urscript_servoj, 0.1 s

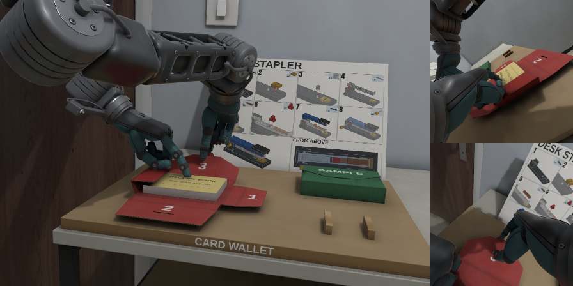R joints 20 24 -60 102 51 -67 -22, 309 22 70, -23 -9 -97, 14 98 -12, 16, tips 15 25 124, 15 68 125, 6 44 75, -10 41 66. L joints -15 16 -69 106 -56 -63 74, 223 -63 38, 23 -6 -97, -96 18 -24, 0, tips 33 -78 94, 28 -110 121, 5 -40 63, -10 -38 59. Torso joints 561. Base. Camera 362 -854 276, -4 98 -21, 100 5 4
servoj([0.3428, 0.4274, -1.0467, 1.7802, 0.8964, -1.1725, -0.3896]) # right
rq_move(211) # right
set_thumb([0.015, 0.025, 0.124]) # right
set_index([0.015, 0.068, 0.125]) # right
set_middle([0.006, 0.044, 0.075]) # right
set_ring([-0.010, 0.041, 0.066]) # right
servoj([-0.2628, 0.2858, -1.2018, 1.8417, -0.9830, -1.0961, 1.2989]) # left
rq_move(255) # left
set_thumb([0.033, -0.078, 0.094]) # left
set_index([0.028, -0.110, 0.121]) # left
set_middle([0.005, -0.040, 0.063]) # left
set_ring([-0.010, -0.038, 0.059]) # left
set_torso([0.561])
set_base([0.000, 0.000, 0.0000])

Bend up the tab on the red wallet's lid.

servoj([0.4016, 0.3336, -1.1031, 1.6862, 0.8355, -1.2667, -0.3363]) # right
rq_move(212) # right
set_middle([0.006, 0.043, 0.074]) # right
servoj([-0.2644, 0.2805, -1.1913, 1.8294, -0.9387, -1.1113, 1.2685]) # left
set_thumb([0.033, -0.078, 0.095]) # left
set_index([0.025, -0.090, 0.126]) # left
set_base([0.000, 0.000, -0.0001])
